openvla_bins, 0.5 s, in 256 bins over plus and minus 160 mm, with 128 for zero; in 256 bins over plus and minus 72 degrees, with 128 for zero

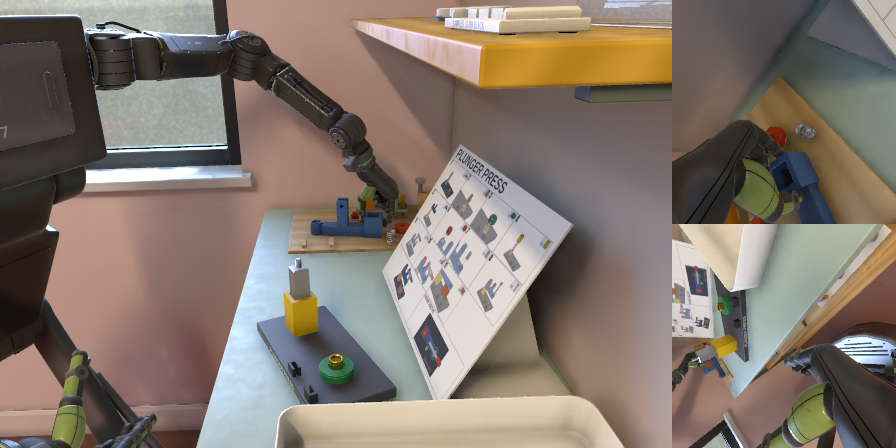R -258 196 615, 5 -52 85, 46 77 44, 96, tips 15 -12 123, 21 106 124, 4 106 125, -13 107 122, -28 104 102. L 91 -11 1256, -18 83 53, -98 -20 -3, 23, tips 16 -20 125, 15 -72 125, 6 -43 66, -9 -40 59, -21 -40 53. Base. Camera 504, -3 -93 -37

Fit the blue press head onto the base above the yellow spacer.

128 128 128 128 128 128 255 128 128 128 128 128 128 128 128 128 128 128 128 128 128 128 115 113 114 128 148 135 21 128 128 128 128 128 128 128 127 127 127 127 128 128 128 128 128 128 128
